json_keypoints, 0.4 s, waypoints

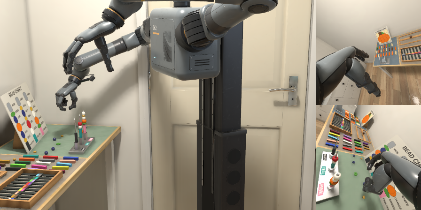R 398 -556 154, 5 4 -100, 92 40 6, 11, tips 17 27 108, 26 65 109, 6 44 75, -13 40 66. L 465 273 471, 6 -1 -100, -100 0 -6, 96, tips 17 13 122, 29 -106 123, 6 -107 125, -18 -107 121. Base. Camera 722 1417 639, -36 -90 -23, -93 38 -2
{"right": {"points": [391.9, -561.1, 273.8, 383.4, -562.3, 153.1, 412.1, -549.8, 155.0], "thumb": [17.2, 26.7, 107.5], "index": [25.6, 65.4, 109.0], "middle": [5.6, 43.7, 74.6], "ring": [-13.1, 40.3, 66.4]}, "left": {"points": [457.4, 274.6, 590.4, 406.8, 273.2, 467.1, 522.5, 273.0, 474.1], "thumb": [16.9, 12.6, 122.0], "index": [29.1, -106.0, 123.5], "middle": [5.6, -106.9, 124.6], "ring": [-18.0, -107.0, 121.0]}, "base": [0.0, 0.0, 0.000]}

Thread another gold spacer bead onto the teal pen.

{"right": {"points": [416.6, -649.2, 152.1, 408.2, -650.0, 31.4, 438.1, -640.4, 33.3], "thumb": [17.1, 26.9, 107.5], "index": [25.7, 65.5, 109.0], "middle": [5.6, 43.8, 74.3], "ring": [-13.2, 40.3, 66.5]}, "left": {"points": [456.9, 274.9, 590.3, 406.2, 273.4, 467.0, 522.0, 273.3, 474.0]}, "base": [0.0, -0.1, 0.000]}
